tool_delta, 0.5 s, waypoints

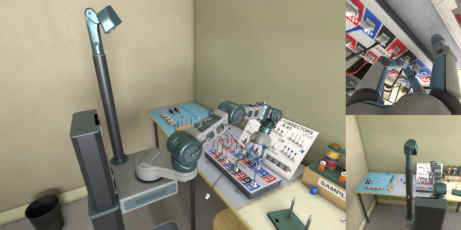R 399 651 838, -36 91 -19, 41 -3 -91, 8, tips 0 -13 157, 97 0 156, 0 14 157, -97 0 156. Base. Camera 731, -2 40 92, 100 5 0

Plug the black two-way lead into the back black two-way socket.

R501499511498500500492t500506497i500500500m500491496r500500500 B500500500
